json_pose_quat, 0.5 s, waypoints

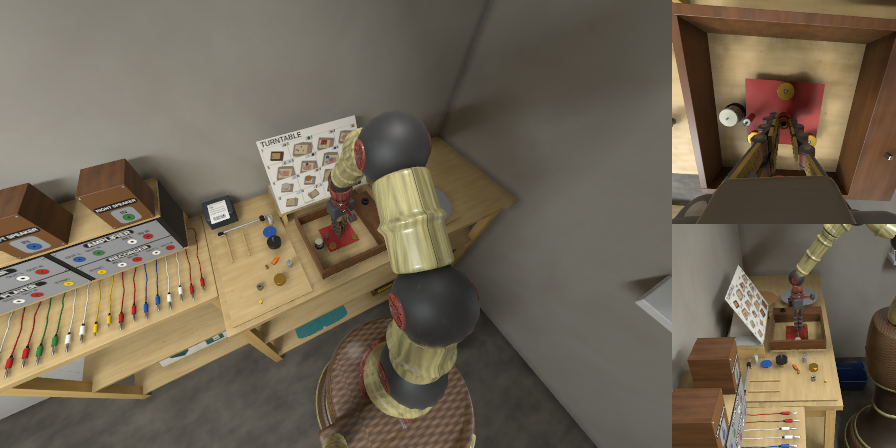R 565 -90 80, 0 0 -100, 15 -99 0, 16. Base. Camera 46 160 899, 54 -24 -80, -41 -91 0
{"arm": {"position": [0.565, -0.090, 0.080], "rotation": [0.001, 0.997, 0.075, -0.001], "gripper": 0.016}, "base": [0.000, 0.000, 0.000]}

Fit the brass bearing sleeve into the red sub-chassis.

{"arm": {"position": [0.565, -0.089, 0.079], "rotation": [0.000, 0.997, 0.075, -0.001], "gripper": 0.027}}
